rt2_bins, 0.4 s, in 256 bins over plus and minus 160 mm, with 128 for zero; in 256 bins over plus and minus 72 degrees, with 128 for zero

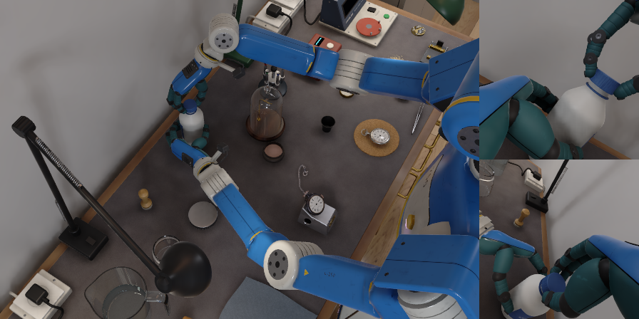R 700 -194 152, 0 0 -100, 72 69 0, 24, tips 16 28 123, 23 68 125, 6 68 125. L 702 -187 62, 22 -94 -26, -97 -23 0, 56, tips 15 -9 125, 21 -80 126, 4 -81 126. Camera 271 595 1309, 19 -50 -85, -94 -34 -1

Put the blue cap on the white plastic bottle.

0 127 130 128 128 128 60 230 127 125 131 128 130 129 128 130 130 128 128 128 128 128 128 147 130 110 122 128 140 125 128 134 127
